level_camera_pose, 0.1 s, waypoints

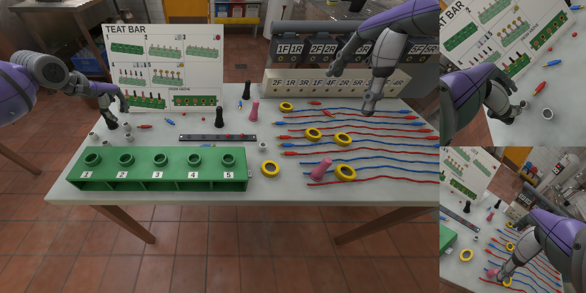R 227 161 272, 0 100 0, 0 0 100, 96, tips 15 -12 123, 23 106 124, 6 106 125, -10 40 66. L -339 370 457, 0 100 -1, -27 -1 -96, 32, tips 15 -23 124, 24 -70 125, 6 -70 125, -10 -40 66. Base. Head 0 50. Camera 1244, 0 77 64, 100 0 0
R557540318500600500500500600096t500500500i500500500m500500500r500500500 L415593364500600499473499404032t500500500i500500500m500500500r500500500 B500500500 E500500

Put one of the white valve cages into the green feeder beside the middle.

Ri499500500 L416597365500600500473500404032i500501500m500501500 E500499
